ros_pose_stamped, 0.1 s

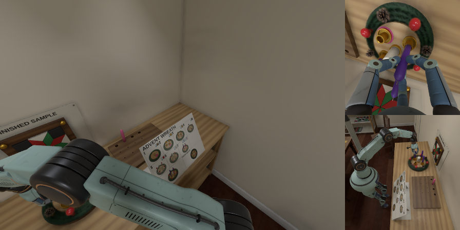R 585 327 158, 18 -17 -97, 28 95 -11, 15, tips 0 -14 146, 15 8 146, -13 8 146. Base. Camera 30 148 782, 56 -57 -60, -71 -70 0
pose: {position: {x: 0.5848, y: 0.3271, z: 0.1579}, orientation: {x: 0.136, y: 0.983, z: -0.072, w: 0.099}}
gripper: {position: 0.0150}
thumb: {thumb_x: 0.0000, thumb_y: -0.0137, thumb_z: 0.1464}
index: {index_x: 0.0149, index_y: 0.0083, index_z: 0.1461}
middle: {middle_x: -0.0135, middle_y: 0.0084, middle_z: 0.1465}
base: {forward: 0.0000, left: 0.0000, turn_left: 0.000}

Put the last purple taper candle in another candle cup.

pose: {position: {x: 0.5847, y: 0.3269, z: 0.1577}, orientation: {x: 0.136, y: 0.983, z: -0.072, w: 0.099}}
gripper: {position: 0.0019}
thumb: {thumb_x: 0.0000, thumb_y: -0.0142, thumb_z: 0.1459}
index: {index_x: 0.0144, index_y: 0.0084, index_z: 0.1457}
middle: {middle_x: -0.0131, middle_y: 0.0084, middle_z: 0.1460}
base: {forward: 0.0000, left: 0.0002, turn_left: 0.000}
